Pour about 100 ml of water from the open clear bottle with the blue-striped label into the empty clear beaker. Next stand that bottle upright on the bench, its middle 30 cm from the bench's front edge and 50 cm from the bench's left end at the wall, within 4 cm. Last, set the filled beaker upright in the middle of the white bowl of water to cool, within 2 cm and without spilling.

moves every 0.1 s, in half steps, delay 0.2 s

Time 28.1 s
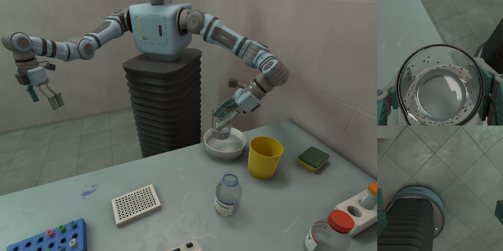C535 R361592428500600500410500543120e386553479 L528599400433574507510500599069e569558456

hold
hold
hold
L500506502
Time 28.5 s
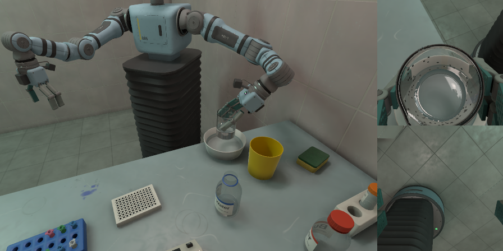C535 R361592428500600500410500543120e386553479 L530600401434574507510500599069e570557457

L500514502
L498526502
L498534502
L500540502
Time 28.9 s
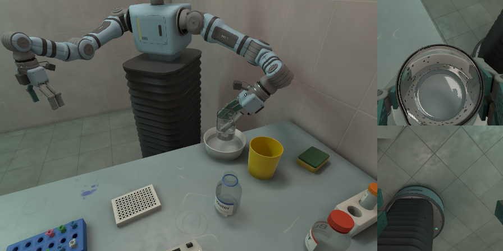C535 R361592428500600500410500543120e386553479 L530603401433574507510500599069e569559457

L500542502
L500540500
L500536500
L500530500
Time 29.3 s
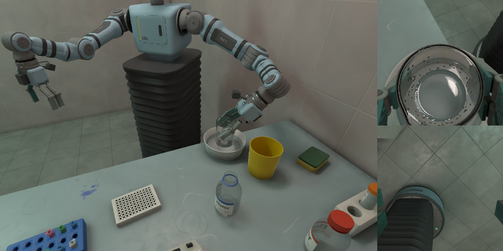C535 R361592427500600500410500543120e386553479 L529612402433574507510500599069e567564457

L500520502
L500510502
L500504500
hold
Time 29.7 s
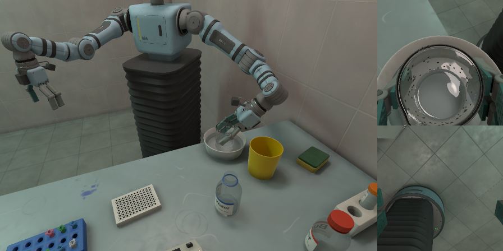C535 R361592428500600500410500543120e386553479 L529617402433574507510500599069e565567457

hold
R500500500
hold
L500502500500500500529
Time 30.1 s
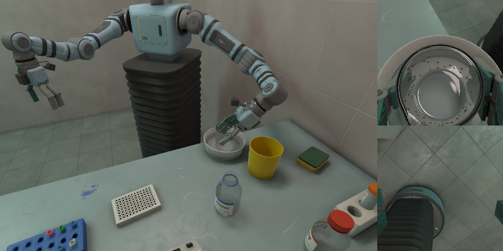C535 R361592428500600500410500543120e386553479 L529617402433574507510500599069e565567457

hold
hold
hold
hold
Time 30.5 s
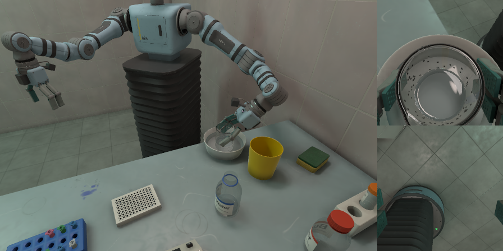C535 R361592428500600500410500543120e386553479 L529617402433574507510500599097e564568457

hold
hold
L502496500
L506488500
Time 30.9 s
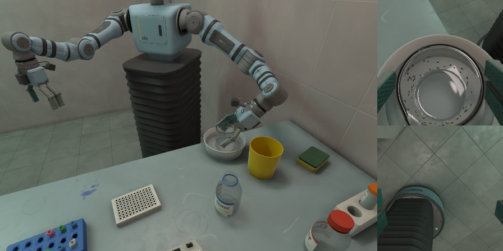C535 R361592428500600500410500543120e386553479 L529617402433574507510500599098e564568457

L516472500
L526454498
L536432497
L542416497
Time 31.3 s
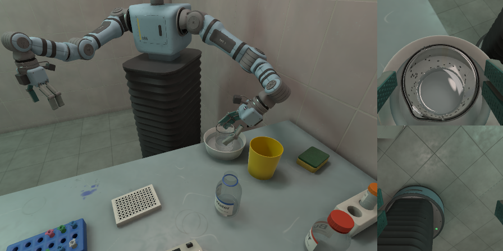C535 R361592428500600500410500543120e386553479 L533612401434574507510500599098e567564457

L544406497
L542404495
L536414497
L528428500
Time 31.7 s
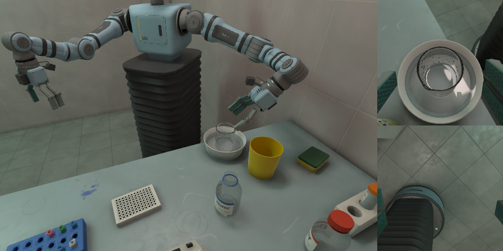C535 R361592428500600500410500543120e386553479 L541593400434575507510500599098e570552456

L520448500
L510468500
L506484500
hold
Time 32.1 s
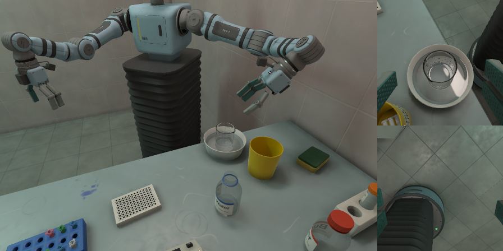C535 R361592428500600500410500543120e386553479 L546582400434574507510500599098e570548454

hold
hold
hold
hold
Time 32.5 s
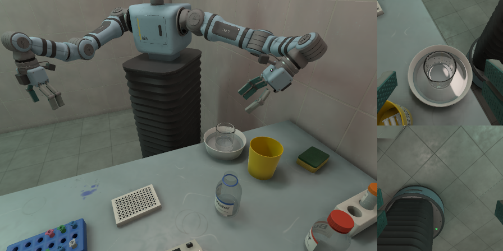C535 R361592428500600500410500543120e386553479 L546581400433574507510500599098e570548453

hold
hold
hold
hold
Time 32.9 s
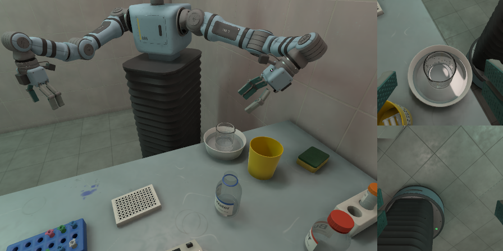C535 R361592428500600500410500543120e386553479 L546581400433574507510500599098e570548453

hold
hold
hold
hold
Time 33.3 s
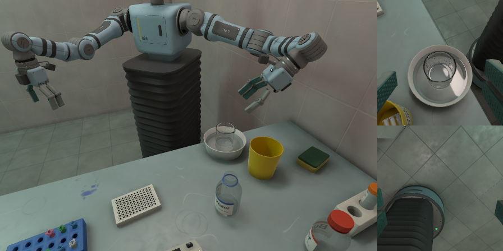C535 R361592428500600500410500543120e386553479 L546581400433574507510500599098e570548453

hold
hold
hold
hold
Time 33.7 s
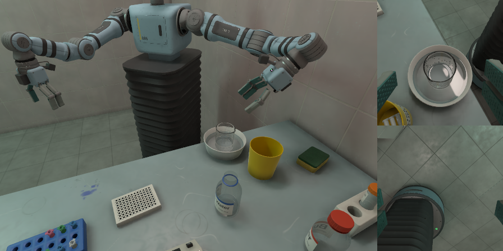C535 R361592428500600500410500543120e386553479 L546581400433574507510500599098e570548453

done
